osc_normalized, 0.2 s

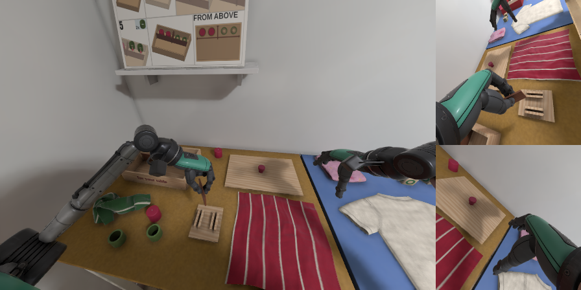R 548 -224 129, 10 5 -99, 96 25 11, 96, tips 15 -12 123, 21 106 124, 4 106 125, -13 107 122, -28 104 102. L 423 150 125, -11 -7 -99, -57 82 0, 0, tips 15 -38 124, 23 -53 125, 7 -54 125, -10 -41 57, -22 -41 51. Base. Head 14 26. Camera 165 22 491, 78 22 -58, 24 -97 -4

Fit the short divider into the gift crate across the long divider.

[0.000, 0.000, 0.000, 0.000, 0.000, 0.000, -1.00, 0.000, 0.000, 0.000, 0.000, 0.000, 0.000, 0.000, 0.000, 0.000, 0.000, 0.000, 0.000, 0.000, 0.000, 0.000, 0.116, 0.130, 0.005, 0.008, 0.009, 0.348, 1.00, 0.000, 0.000, 0.000, 0.000, 0.000, 0.000, 0.000, 0.000, 0.000, 0.002, -0.011, -0.003, 0.000, 0.000, 0.000, 0.000, 0.000, 0.000, 0.000, 0.000]
